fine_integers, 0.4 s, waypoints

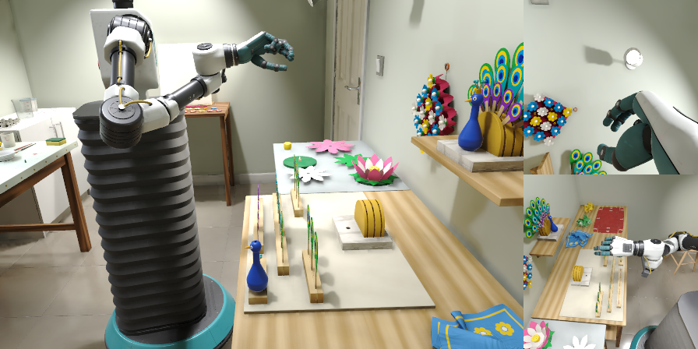R 436 -330 1253, 78 -49 -39, 61 46 65, 26, tips 15 26 125, 24 67 125, 6 68 125, -10 40 66, -21 39 60. Base. Camera 128 -1397 1332, 19 92 -35, 97 -22 -4
43596,-32961,125311,12254,15453,1498,2627,1506,2630,12455,2350,6749,12509,596,6764,12539,-1007,4020,6617,-2140,3903,5980,0,0,0

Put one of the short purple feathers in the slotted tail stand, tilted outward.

42470,-37926,114229,18426,16295,936,2644,1515,2603,12461,2348,6753,12507,594,6780,12545,-1016,4032,6538,-2066,3899,5915,-7,-15,1
